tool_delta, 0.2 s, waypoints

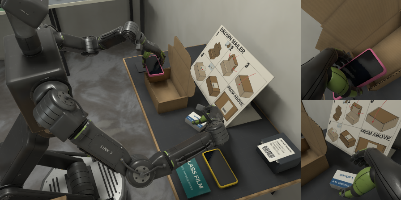R 220 820 708, -39 74 54, 71 -13 69, 76, tips 15 2 125, 21 92 126, 4 93 125, -12 93 122, -28 94 107. L 13 788 1026, -2 100 0, -97 -2 -23, 73, tips 15 -4 125, 21 -91 125, 4 -92 125, -13 -92 122, -27 -86 110. Base. Camera 897, 0 71 70, 100 0 0

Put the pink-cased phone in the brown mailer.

R500500500t500500500i500500500m500499500r500500500l500500500 L553492500501500496485t500477499i500514500m500506500r500504500l499496499
